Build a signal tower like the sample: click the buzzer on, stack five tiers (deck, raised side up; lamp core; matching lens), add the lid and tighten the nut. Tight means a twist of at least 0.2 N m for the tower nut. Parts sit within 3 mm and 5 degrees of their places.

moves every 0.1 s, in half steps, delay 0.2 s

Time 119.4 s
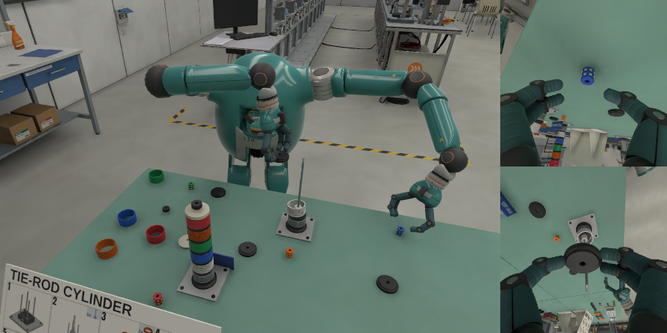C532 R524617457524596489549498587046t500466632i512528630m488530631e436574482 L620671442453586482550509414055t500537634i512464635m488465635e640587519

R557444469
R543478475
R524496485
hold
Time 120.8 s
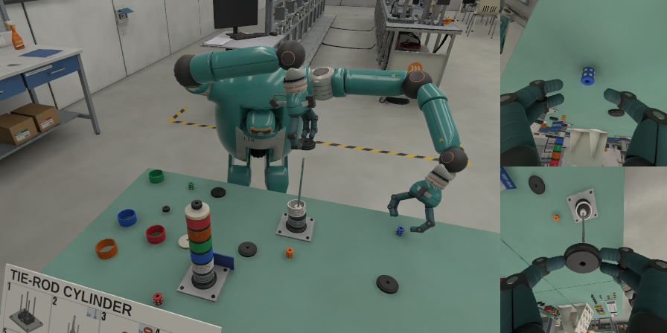C532 R539608450522597487550500587046t500466632i512528630m488530631e457569482 L620671442453586482550509414055t500537634i512464635m488465635e640587519

R500536502
R500548500
R500568498
R500586500
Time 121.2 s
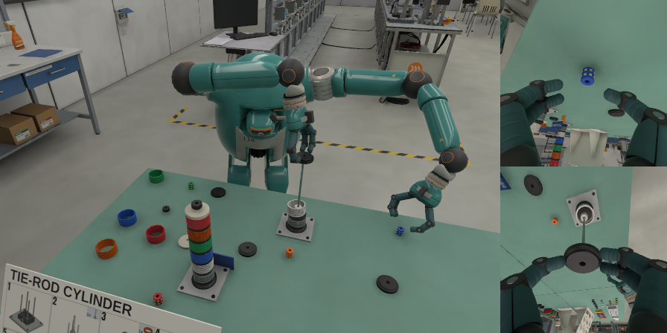C532 R539617450521597486550502587046t500466632i512528630m488530631e456572481 L620671442453586482550509414055t500537634i512464635m488465635e640587519

R500598500
R500604500500498500500
R500602500
R500588500
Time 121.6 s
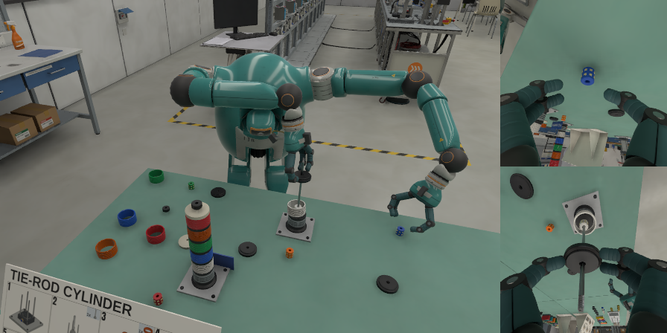C532 R539635450521597486550502586046t500466632i512528630m488530631e454581478 L620671442453586482550509414055t500537634i512464635m488465635e640587519

R500572500
R500550500
R498534500
R500516500i500494498m500492497
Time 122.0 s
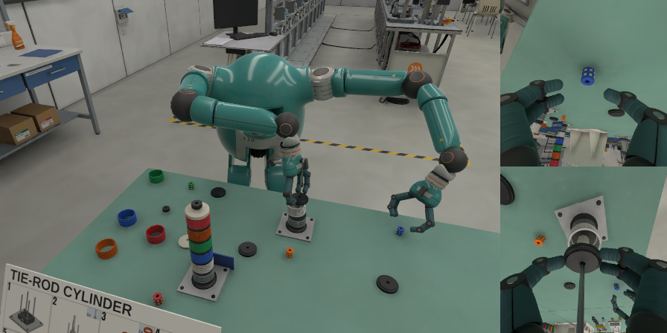C532 R539654450522597486549502587046t500466632i512528629m488529631e454591477 L620671442453586482550509414055t500537634i512464635m488465635e640587519

hold
hold
L496514494t500497497i500504495m500504495
L492526490t500487495i500512495m500512495
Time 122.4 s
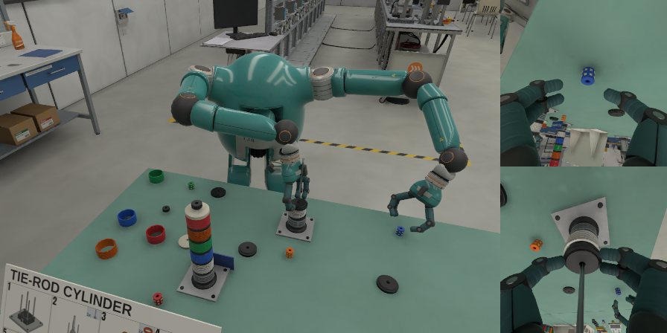C532 R539658450522597485550502587046t500466632i512528629m488529630e454593477 L620671442453586482550509414055t500537634i512464635m488465635e640587519

L494530492t500488496i500512496
L498526496i500509499m500509499
L502522500
L502520500t500497500i500500499m500500499
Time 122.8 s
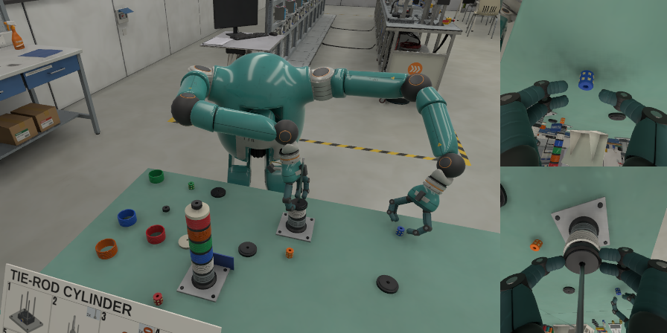C532 R539658450522597485549502587046t500466632i512527629m488529630e454593477 L618676441453586482550509414034t500526630i512475631m488475631e639590516

L500516500t500498500i500501500m500501500
L498512498
hold
hold
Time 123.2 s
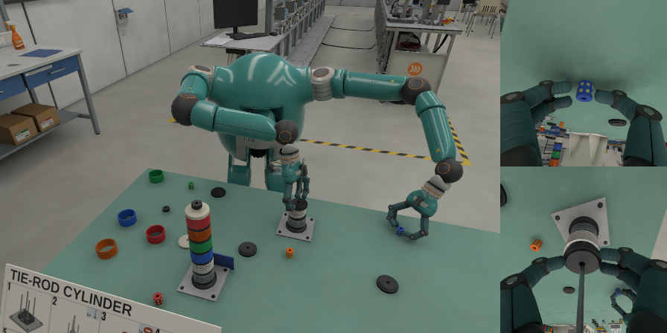C532 R539658450522597485550502587046t500466632i512527629m488529630e454593477 L619680441453586482550509414029t500523630i512477630m488477630e638592516

L502500500
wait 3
Rt500504499i500497499m500496498 L500502500t500496500i500505500m500505500
Rt500499500i500499500m500499500
R500502498t500498502i500502500m500502500 L500502500i500505500m500505500
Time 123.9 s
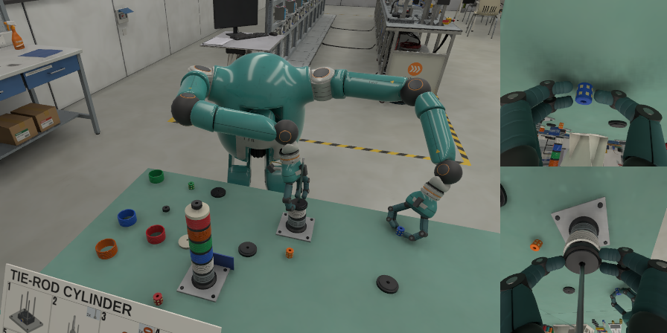C532 R539658450522597485549502587046t500466632i512527629m488529630e454593477 L618681440453586482550509414027t500522630i512478631m488478631e638592515

R498500500t500497504i500503500m500503501 Lt500497500i500505500m500505500
R486486506t500495507i500504503m500505504 Lt500497500i500505500m500505500
R470472517t500496507i500507508m500507508 Lt500502500i500505500m500501500
R439470529t500498503i500507508m500506507 Lt500501499i500501500m500501499
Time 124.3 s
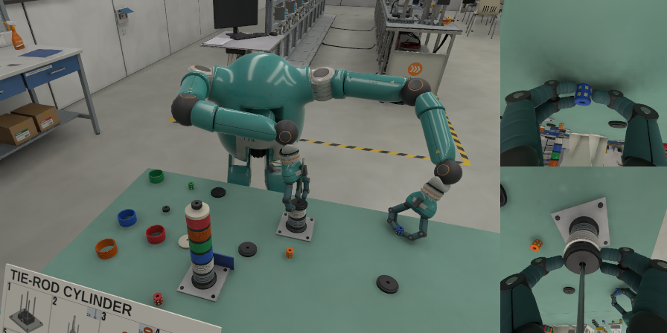C532 R539658450522597486549502587049t500463634i512529629m488531630e454593477 L619681441453586482550509414018t500519630i512484631m488483631e638592515

R407478536t500501499i500505506e402476512 L500502500t500497498i500501499m500503498
R383486527500500498500e376478525 Lt500494497i500502498m500504498
R370492513500500496500t500501498i500501501 Lt500493497i500504498m500505498
R364496503500500496500 L500500500
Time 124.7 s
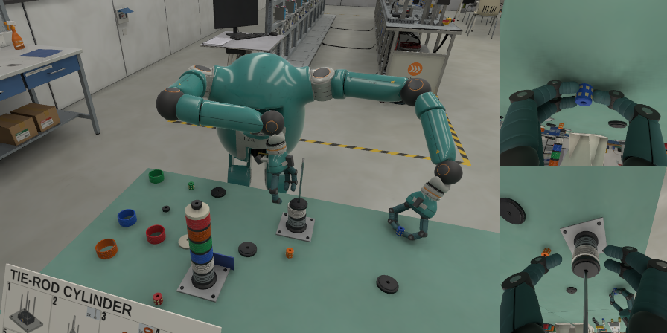C532 R526652456522596485550502587060t500460639i512537637m488538638e440589478 L619681440453586482550509414016t500519629i512486631m488485631e638592515

R364498497500500496500 L500496500t500494498i500505498m500506498
R366496495500500496500 L500476500t500496499i500504499m500504499
R366496497500500496500 L494452500i500504498
R366496497500500496500e402488588 L472426503t500496498
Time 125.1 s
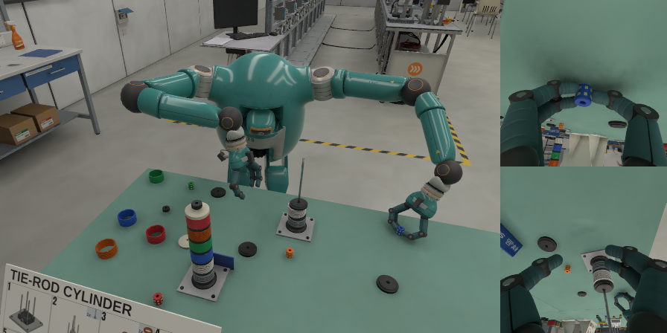C532 R494651456526595484550502587060t500461637i512538638m488538639e405588492 L619680441453586482550509414014t500517629i512486631m488486630e638591516

R366494497500500496500e418484590 L444408503502500498500
R366494497500500496500e428488592 L418406506502500496500
R366496495500500496500e440488591 L402410508e500470510
R364498495498500496500 L396414508502500498500e492460508
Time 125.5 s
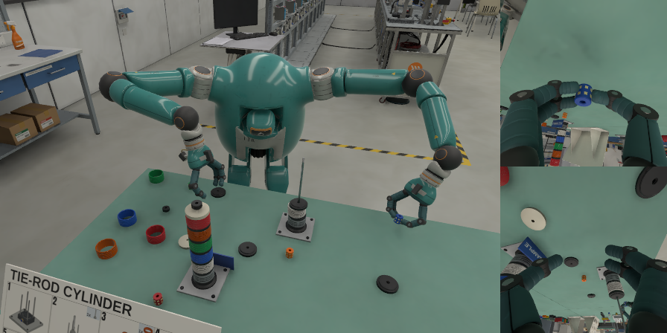C532 R465649456529594483550500587060t500461637i512538638m488538639e386585512 L610663441454587482550509414014t500518629i512487630m488486631e640581521

R366498497498500496500 L396418508e484458494
R364492495498500496500 L392410506502500498500
R366498497500500496500 L394416508
R368508497500498496500 L396414506502500498500
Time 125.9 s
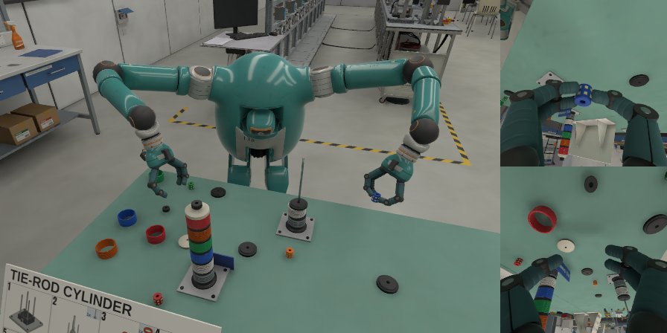C532 R436649454532593481550500587060t500461637i512538638m488538639e378582530 L588644443456588482550508414014t500518629i512487630m488486631e637573521

R374524497498498496500 L396414506502500498500
R400556496498500496500 L394414508502500498500e457454469
R428582498498500496500 L394416508e449450467
R462580499498500496500 L394422506502500498500e445452467
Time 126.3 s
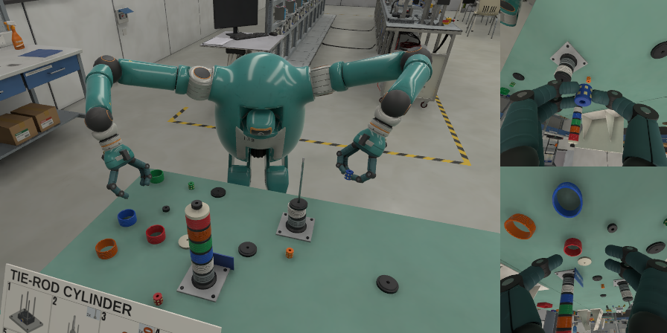C532 R411650453536591481549499587060t500461637i512538638m488538639e376582537 L568628445457589484550508414014t500518629i512487630m488486631e632567518

R486560500 L400434506e441458465
R498532500 L418458506e449466473
L440482505e464480479
L468494503
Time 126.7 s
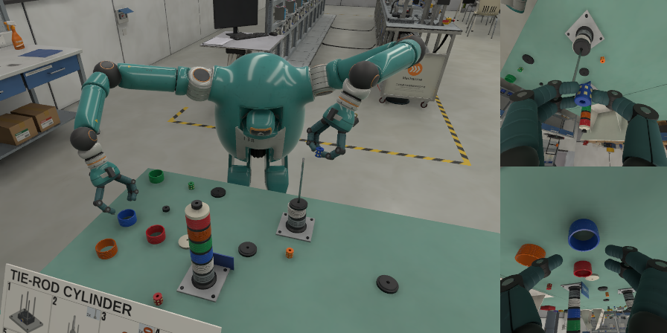C532 R401666453539590480550498587060t500461637i512538638m488538639e375586535 L545611446459590485551508414014t500518629i512487630m488486631e621557510

hold
hold
hold
hold
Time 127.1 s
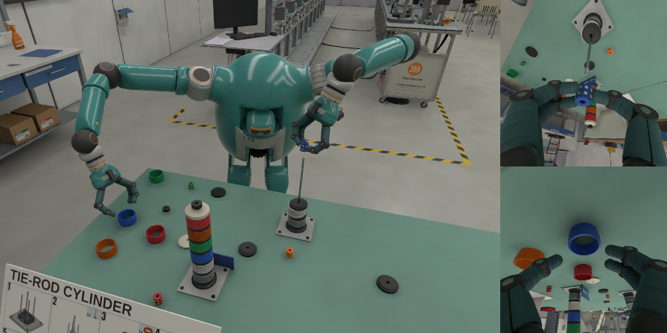C532 R401667453538590480550498587060t500461637i512538638m488538639e375587534 L536609447459590485551509414014t500518629i512487630m488486631e616554508

hold
hold
L500512500508500494500
L500522502514500488500
L500530500510500490500
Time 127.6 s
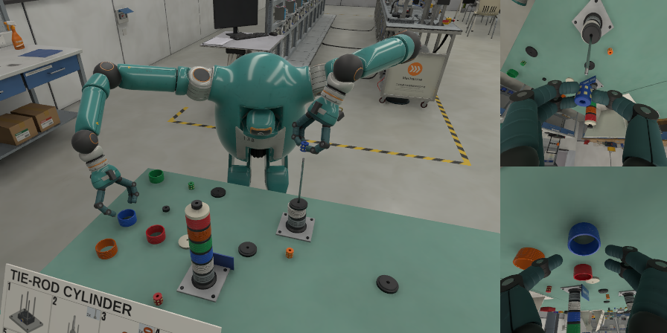C532 R401667453538590480550498587060t500461637i512538638m488538639e375587534 L537609447459590485551509414014t500518629i512487630m488486631e616554508

L500534500506500494500
L502540500
L502548500500500500500
L500572500
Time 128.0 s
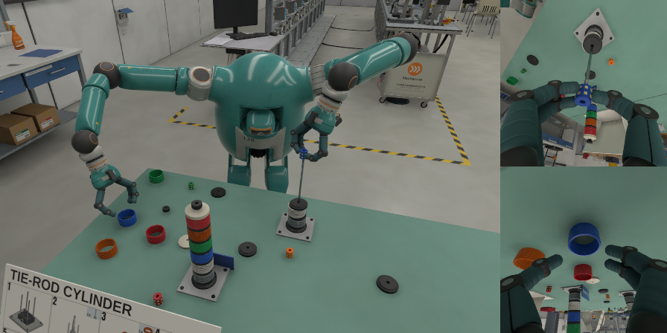C532 R401667453538590480550498587060t500461637i512538638m488538639e375587534 L537616448465593492551512415014t500518629i512487630m488486631e612555504

L500594500
L500606500e498532478
L500608500e493532476
L500596500e494530478
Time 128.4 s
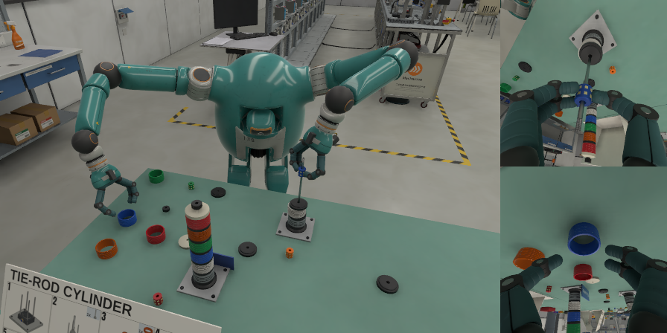C532 R401667453538590480550498587060t500461637i512538638m488538639e375587534 L537636447465593492551512415014t500518629i512487630m488486631e613562500

L500578500i500504498m500504498
L500558500t500496499
L500536500
L500518500
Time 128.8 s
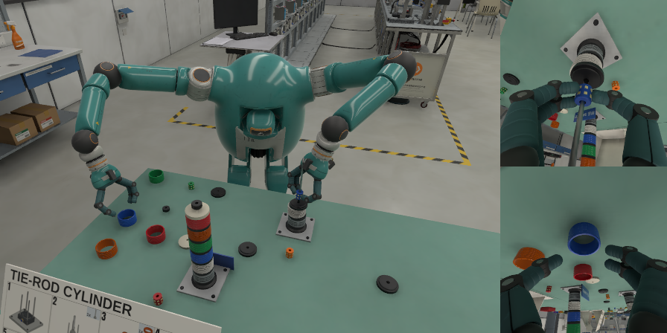C532 R401667453538590480550498587060t500461637i512538638m488538639e375587534 L537653448465593492551512415014t500518629i512487630m488486631e611568495

hold
Lt500495498
Lm500505498
R502502500 Lt500494497i500505497
R504510500
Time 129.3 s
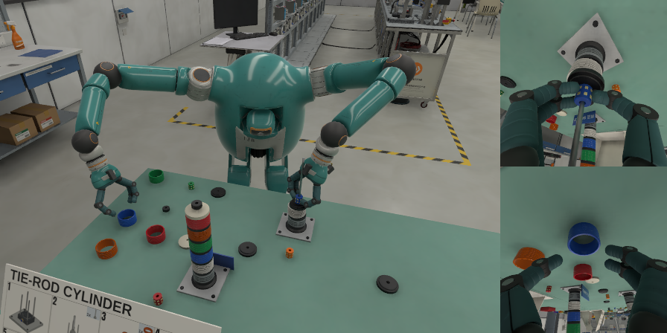C532 R401667453538590480550498587060t500461637i512538638m488538639e375587534 L537655447464593491551511415014t500518629i512487630m488486631e611568495

R506520500 Li500505498
R506534500 Lm500506497
R502542500
R500536500
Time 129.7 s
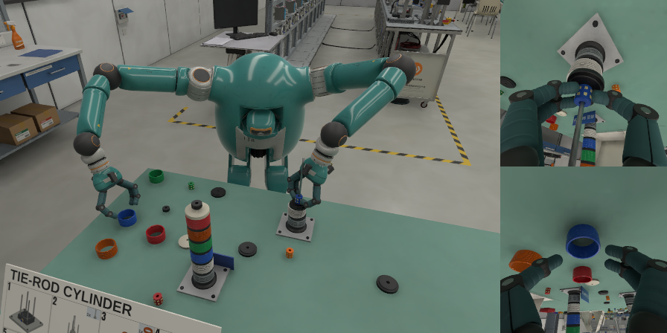C532 R402671453538590480550498587060t500461637i512538638m488538639e375588533 L537655447464593491551511415014t500517629i512487630m488486631e611568495

R500524500
R500514500
hold
hold
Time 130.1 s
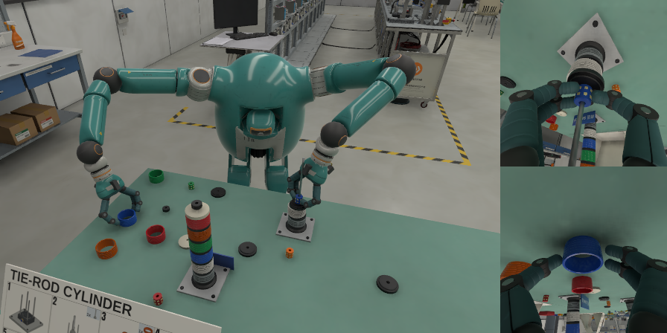C532 R402677453539590480550498587060t500461637i512538638m488538639e376591532 L537655447465593491551511415014t500517629i512487630m488486630e611568495

hold
R500502500t500505495i500492492m500491492 Lt500497499i500503499m500503499
R500506498t500512492i500488492m500488492 L500502502t500499500i500501500m500501500
Rt500510495i500497498m500496498 Lt500502500i500498500m500499500
R500504500t500501502i500503503m500502503 L502500502t500503500i500497500m500497500
Rt500503502i500500503m500498502 L512486508t500504500i500495500m500496500
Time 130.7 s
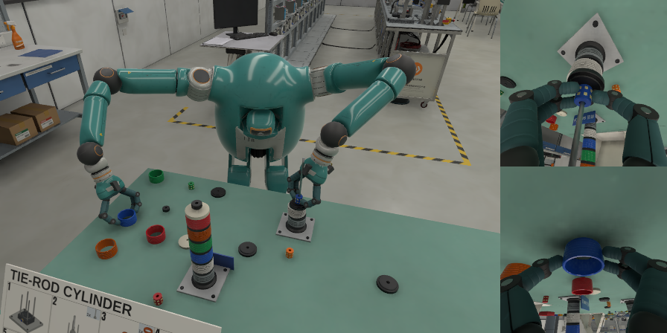C532 R402678453538590479550498587050t500465633i512531633m488532633e376591531 L537655448465593491551511415014t500518629i512487630m488486631e611568495

Rt500504501i500496500m500494500 L526472513t500507501i500492500m500492500
L554466515500504502500t500504500m500494500
R500494500t500506497i500494497m500493497 L572470506500510502500t500502500
R500476500 L559470459498522506500i500498501
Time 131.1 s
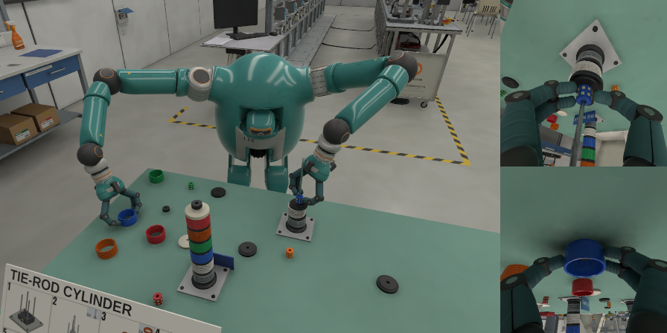C532 R402678453539590480550498587050t500466635i512533635m488534636e376591531 L540652449465593491551512415024t500522629i512482630m488481631e614567498

R502456498i500496498 L530468405496534510500
R510438498m500495498 L512478388496538510500
R520424498 L506490396496538508500
R538416497i500496498m500494498 L506510410494540510500
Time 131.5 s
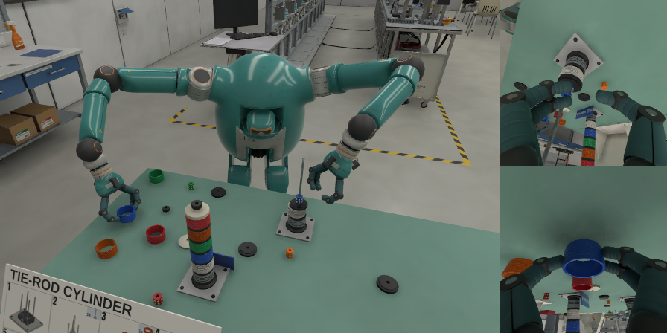C532 R403672453538590480550498587049t500466634i512531634m488533634e375588534 L552645437458591497533512407030t500525629i512477631m488477631e617574497

R566422499 L506546426494542510500
R590432496 L505570446494538510500
R606444496e510488480 L503566470494528508500
R618450495e513488468 L502548488496516504500
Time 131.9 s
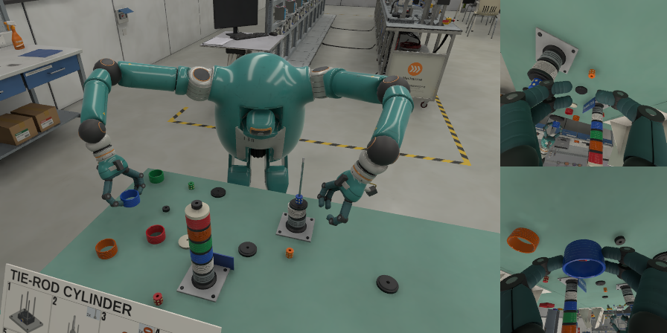C532 R413655453538590479550499587049t500466633i512531633m488533634e376583535 L552650420453588509503511401030t500525629i512477631m488477631e602589484

R624450497e517494456 L502524498
R622452497 L500506500498502500500
R620452495
R622452495
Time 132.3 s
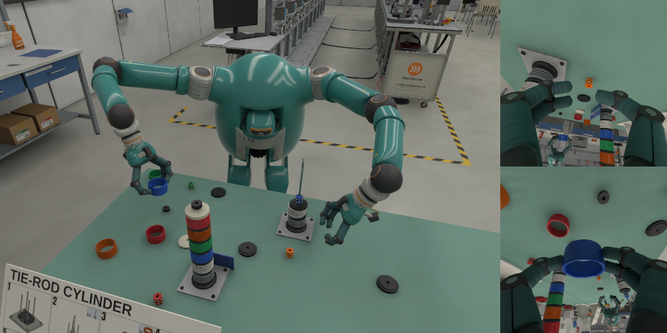C532 R436645452538590480550499587049t500466633i512531633m488533634e378582530 L552659418451586512492509401030t500524629i512477631m488477631e599595482

R622452495
R622452497
R622450497e562482425
R622450495e572474426
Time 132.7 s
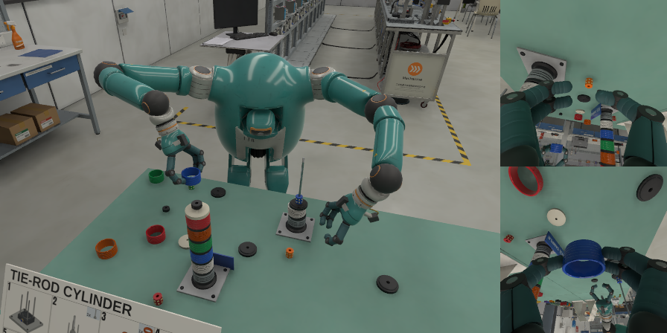C532 R465633452538590480550498587049t500466633i512531633m488533634e388581511 L552659418451586512491509401030t500524629i512477631m488477631e599595482

R620452495
R620454497
R620452497
R620450497
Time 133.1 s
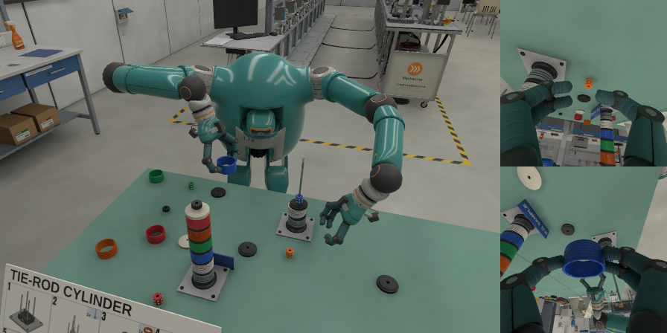C532 R491622451538591481549498587049t500466633i512531633m488533634e405576495 L552659418451586512492509401030t500524629i512477631m488477631e599595482

R622450497e609466458
R622452497e615462468 Le498496498
R622458497498500502500
R612480498498500500500
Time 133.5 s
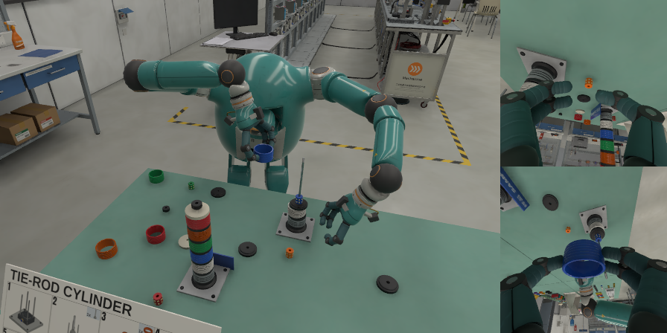C532 R514613451538591481549498587049t500466633i512531633m488533634e422571487 L552659418451586512492509401030t500524629i512477631m488477631e599595482

R576544498
R540594497
R512622498
R502628500
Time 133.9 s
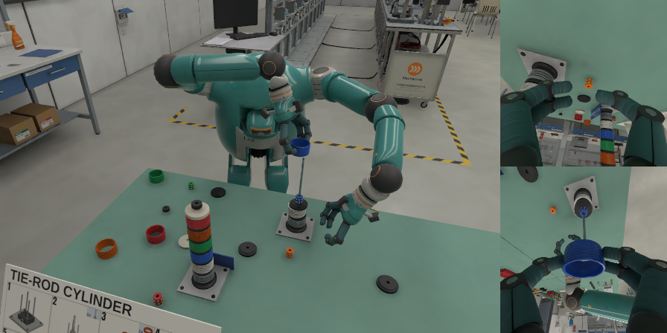C532 R537611451537591481549498587049t500466633i512531633m488533634e444568483 L553659418451586512492509401030t500524629i512477631m488477631e599594482

R500626500
R500610500
R502582500e504532494
R504554500e510520496
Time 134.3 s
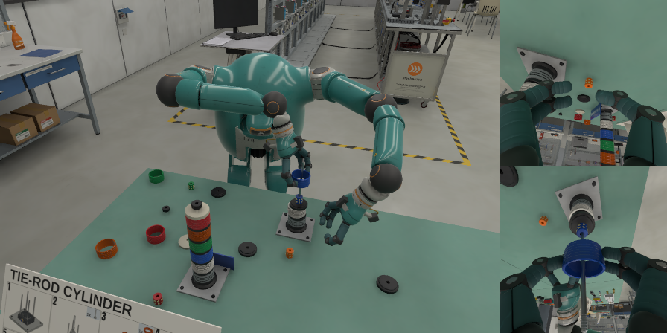C532 R539638450537591481550498587049t500466633i512531633m488533634e444581479 L552659418451586512492509401030t500524629i512477631m488477631e599594482

R502522498
R500508500
hold
R500500500500500502500
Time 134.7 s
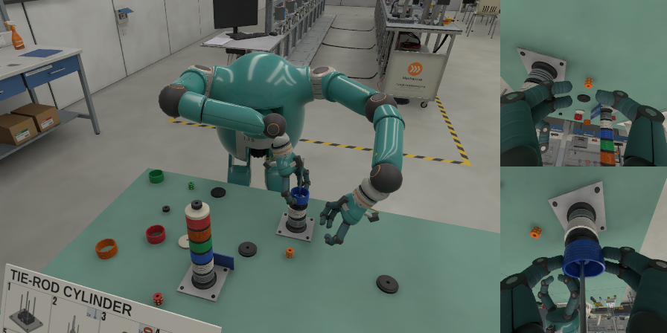C532 R540651450537591481550498587049t500466633i512531633m488533634e445587478 L552659418451586512492509401030t500524629i512477631m488477631e599594482

hold
hold
R500506498498500498500
R500512498496500496500
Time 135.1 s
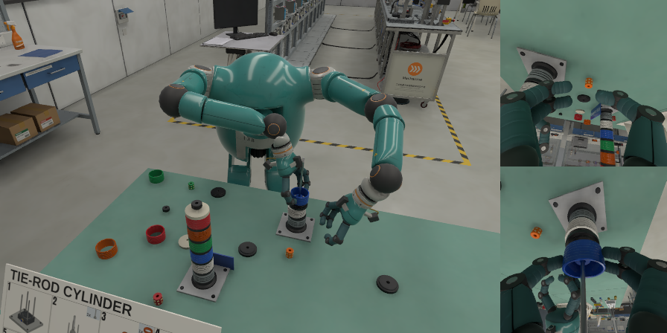C532 R540651450537591481550498587049t500466633i512531633m488533634e446587478 L552659418451586512492509401030t500524629i512477631m488477631e599594482

R500514498
R500512498
R500510500
R500506500
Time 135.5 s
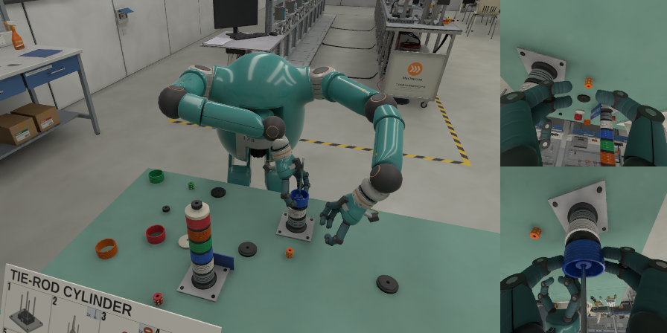C532 R540653450538590479550499587049t500466633i512531633m488533634e445588477 L552659418451586512492509401030t500524629i512477631m488477631e599594482

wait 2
Rt500505499i500497499m500496499
R500502500t500502500i500499500m500498500
Rt500499501i500501501m500501501
R500504500t500498502i500502503m500502503
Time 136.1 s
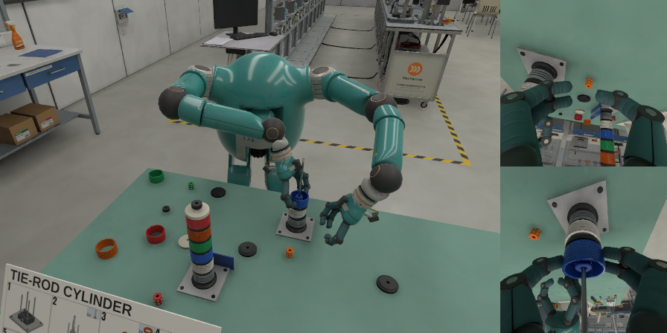C532 R540654449538590479550499587050t500465633i512532633m488533634e445589477 L552659418451586512492509401030t500524629i512477631m488477631e599594482

R498516500498500498500t500497505i500503506m500503506
R498526502498500494500t500497506i500503506m500504507
R496532504496500494500t500495506i500505506m500504505
R496532504496500494500
R496530502496500494500t500498501i500503502m500502501
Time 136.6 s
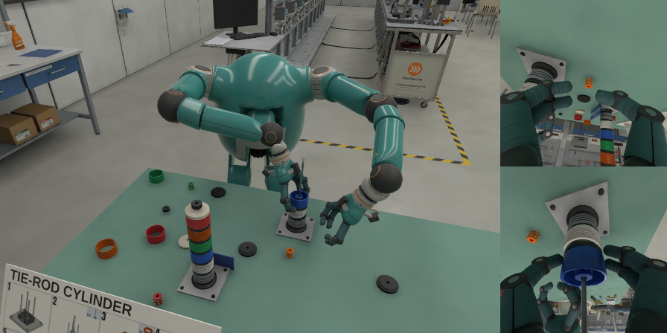C532 R539658450541589478550499587058t500461639i512536639m488538640e444591477 L552659418451586512492509401030t500524629i512477631m488477631e599594482

R496524502498500494500
R498514502i500501500
Ri500501500
hold
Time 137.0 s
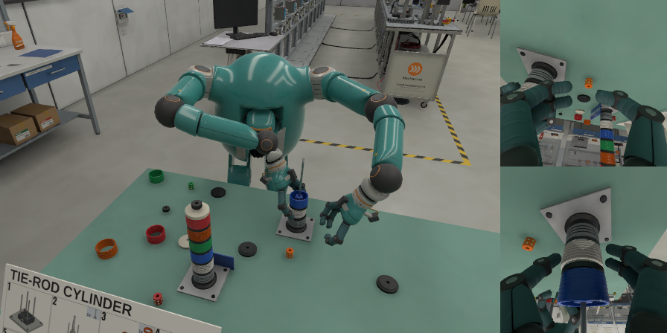C532 R539663450544586476550499587064t500459641i512539642m488540642e441595477 L552659418451586512492509401030t500524629i512477631m488477631e599594482

R500502500
hold
hold
hold
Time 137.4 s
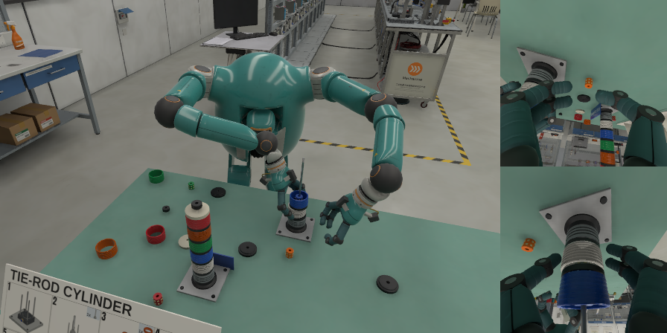C532 R539664450544586476550499587064t500459641i512540642m488540642e441596477 L552659418451586512492509401030t500524629i512477631m488477631e599594482

R500498498t500504495i500492489m500492489
Rt500511489i500488489m500489489
R502498498t500511490i500489491m500489491
Rt500507496i500503501m500502501
Rt500502504i500502502m500500502
Rt500500507i500499501m500496501
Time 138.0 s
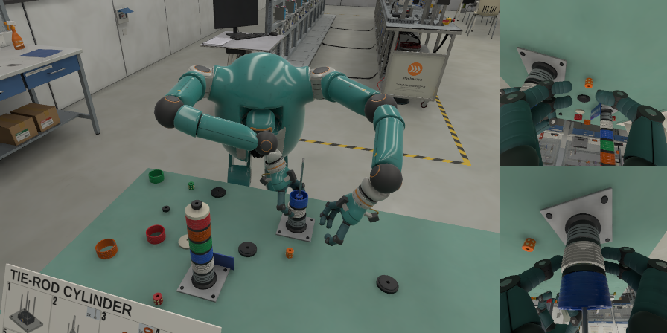C532 R539664450544586476550499587049t500465633i512530632m488532633e441596477 L552659418451586512492509401030t500524629i512477631m488477631e599594482

Rt500501505i500494499m500491498
Rt500503502i500495499m500493498
Rt500508495i500495495m500493494
R502500498500500502500m500495495
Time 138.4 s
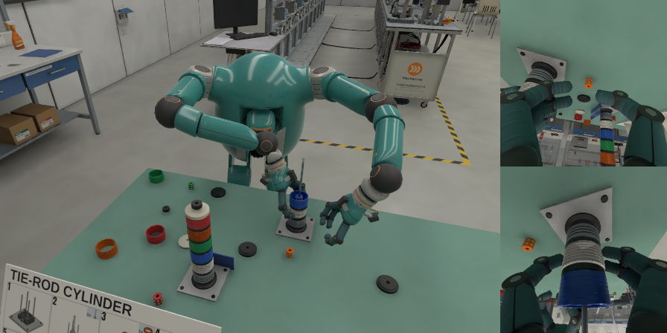C532 R539664450544586476550499587051t500464639i512531634m488532635e441596477 L552659418451586512492509401030t500524629i512477631m488477631e599594482

R504500498502500504500i500497497
R504500498502500506500t500509494i500496499m500494498
R504500498504500506500t500508495i500495499
R502500500504500506500
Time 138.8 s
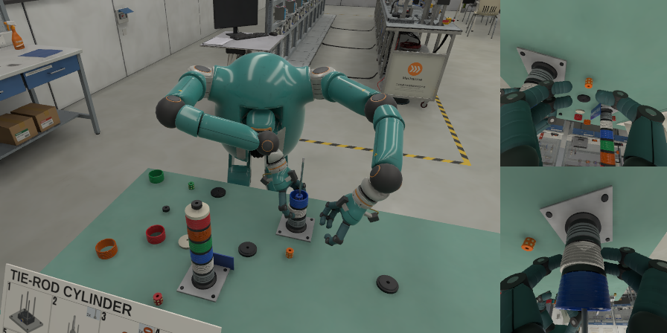C532 R539664450543587476550499587049t500465636i512530630m488531631e442595477 L552659418451586512492509401030t500524629i512477631m488477631e599594482

R500502500502500506500
R500502500502500504500
hold
hold
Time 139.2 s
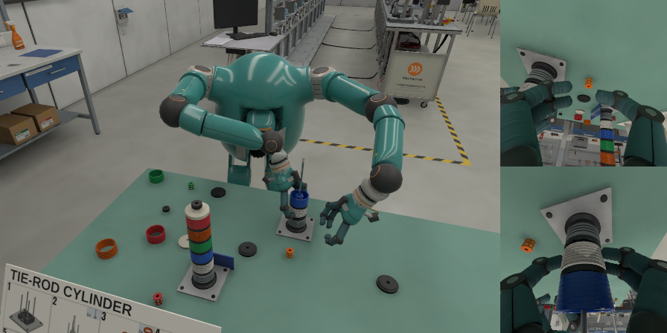C532 R540664449539590479550499587049t500465634i512530631m488532631e446595477 L552659418451586512492509401030t500524629i512477631m488477631e599594482

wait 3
R500502500
R500504500
R500506500
R500506500
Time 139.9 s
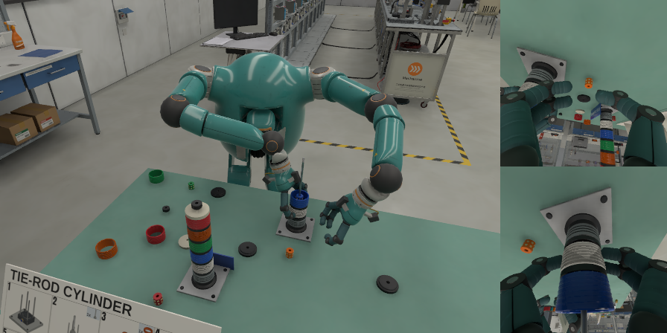C532 R540664449538590479550499587049t500465634i512530631m488532631e446595477 L552659418451586512492509401030t500524629i512477631m488477631e599594482

hold
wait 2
R500500500t500504499i500497499m500497499
Rt500501500i500499500m500499500
Rt500499501i500502500m500501502
